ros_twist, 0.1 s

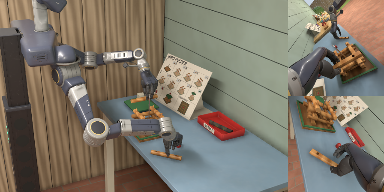R 516 -362 42, 7 7 -99, 71 69 10, 37, tips 15 20 125, 24 72 125, 6 73 126, -10 40 66, -22 39 59. L 559 -9 169, 0 -10 -99, -4 99 -10, 17, tips 15 -28 125, 24 -59 126, 7 -60 125, -10 -42 56, -22 -42 51. Base. Camera -254 -1771 1021, 38 84 -40, 91 -41 1

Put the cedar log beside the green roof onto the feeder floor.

right_twist: {linear: {x: 0.000, y: 0.000, z: 0.000}, angular: {x: 0.00, y: 0.00, z: 0.00}}
right_gripper: {position: 0.037}
right_thumb: {thumb_x: 0.000, thumb_y: 0.000, thumb_z: 0.000}
right_index: {index_x: 0.000, index_y: 0.000, index_z: 0.000}
right_middle: {middle_x: 0.000, middle_y: 0.000, middle_z: 0.000}
right_ring: {ring_x: 0.000, ring_y: 0.000, ring_z: 0.000}
right_little: {little_x: 0.000, little_y: 0.000, little_z: 0.000}
left_twist: {linear: {x: -0.009, y: -0.054, z: -0.061}, angular: {x: 0.04, y: 0.00, z: -0.07}}
left_gripper: {position: 0.002}
left_thumb: {thumb_x: 0.000, thumb_y: 0.000, thumb_z: 0.000}
left_index: {index_x: 0.000, index_y: 0.000, index_z: 0.000}
left_middle: {middle_x: 0.000, middle_y: 0.000, middle_z: 0.000}
left_ring: {ring_x: 0.000, ring_y: 0.000, ring_z: 0.000}
left_little: {little_x: 0.000, little_y: 0.000, little_z: 0.000}
cmd_vel: {linear: {x: 0.000, y: 0.000}, angular: {z: 0.00}}
